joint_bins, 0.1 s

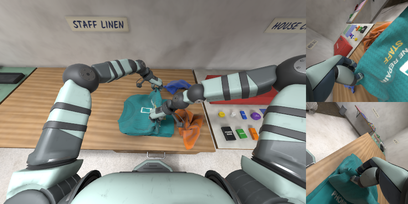R joints 123 28 47 126 16 -7 -83, 362 -17 971, -1 0 -100, 2 100 0, 3, tips 12 33 104, 14 49 106, 4 48 104, -11 45 103. L joints 108 4 40 61 3 -46 -85, 578 -24 970, 1 0 -100, 3 100 0, 3, tips 14 -35 103, 19 -51 105, 4 -50 104, -11 -47 103. Torso joints 768. Base. Head 0 55. Camera 128 -1 1490, 57 0 -82, 0 -100 0

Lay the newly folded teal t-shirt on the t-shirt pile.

126 131 124 128 127 129 122 0 128 128 128 128 128 128 128 128 128 128 128 128 124 124 128 124 127 130 128 0 128 128 128 128 128 128 128 128 128 128 128 128 128 128 128 128 128 128
